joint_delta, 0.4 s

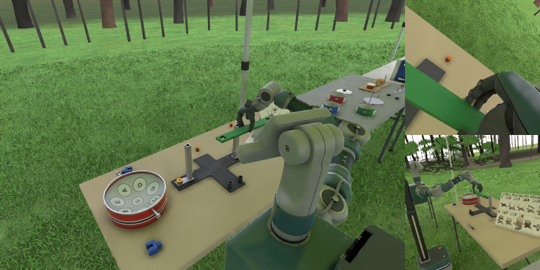R joints 114 77 -98 89 86 -71 15, 556 -442 262, -2 0 -100, 100 -5 -2, 36, tips 15 19 124, 24 70 126, 6 71 125, -10 43 56, -22 42 51. Torso joints 618. Base. Camera -93 323 822, 67 -53 -52, -63 -78 -1

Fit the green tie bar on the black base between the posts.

R459330495407474535599485t502523495i498487497m500490497r500500500l500500501 B500500500
